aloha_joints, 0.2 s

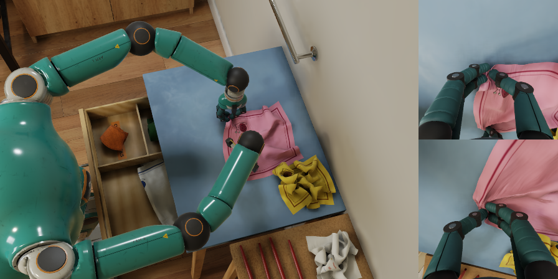R joints 106 24 -72 50 83 -85 19, 625 -17 777, 0 0 -100, 88 48 0, 0, tips 0 -9 145, 12 4 147, -12 7 147. L joints 115 45 -104 59 -70 69 24, 645 187 777, 0 0 -100, 99 -17 0, 0, tips 0 10 145, 12 -5 147, -12 -8 146. Torso joints 389. Base. Camera 324 -467 2180, 15 38 -91, 96 -26 5
[2.004, 0.789, -1.815, 1.032, -1.216, 1.207, 0.423, 0.00, 0.000, 0.010, 0.145, 0.012, -0.005, 0.147, -0.012, -0.008, 0.146, 1.846, 0.422, -1.259, 0.868, 1.444, -1.484, 0.333, 0.00, 0.000, -0.009, 0.145, 0.012, 0.004, 0.147, -0.012, 0.007, 0.147, 0.389, 0.000, 0.000, 0.000]

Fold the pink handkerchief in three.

[2.004, 0.794, -1.816, 1.043, -1.218, 1.204, 0.429, 0.00, 0.000, 0.006, 0.145, 0.012, 0.000, 0.147, -0.012, -0.005, 0.146, 1.839, 0.432, -1.259, 0.890, 1.442, -1.482, 0.345, 0.00, 0.000, -0.004, 0.145, 0.012, 0.001, 0.147, -0.012, 0.002, 0.147, 0.389, 0.000, 0.000, 0.000]
